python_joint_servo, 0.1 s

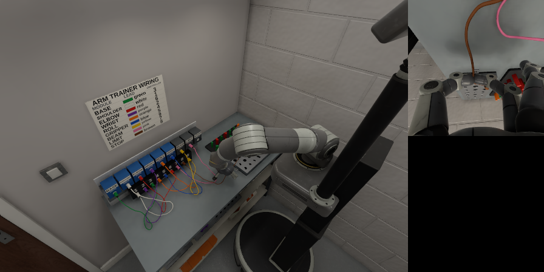R joints -72 64 -36 118 15 30 21, 420 129 71, 8 -50 -86, 100 -1 9, 0, tips 0 -14 157, 30 101 173, 0 4 160, -30 91 178. Torso joints 965. Base. Camera -53 759 1084, 56 -49 -67, -68 -74 -2
arm.servo_j([-1.260, 1.121, -0.636, 2.057, 0.253, 0.526, 0.361])
arm.gripper.move(0.000)
arm.move_thumb(0.000, -0.014, 0.157)
arm.move_index(0.030, 0.101, 0.173)
arm.move_middle(0.000, 0.004, 0.160)
arm.move_ring(-0.030, 0.091, 0.178)
torso.move(0.965)
base.move(0.000, 0.000, 0.000)

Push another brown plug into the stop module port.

arm.servo_j([-1.325, 1.093, -0.662, 2.049, 0.243, 0.647, 0.410])
arm.move_thumb(0.000, 0.002, 0.148)
arm.move_index(0.030, 0.096, 0.176)
arm.move_middle(0.000, -0.021, 0.141)
arm.move_ring(-0.030, 0.094, 0.177)
base.move(0.000, 0.000, -0.001)
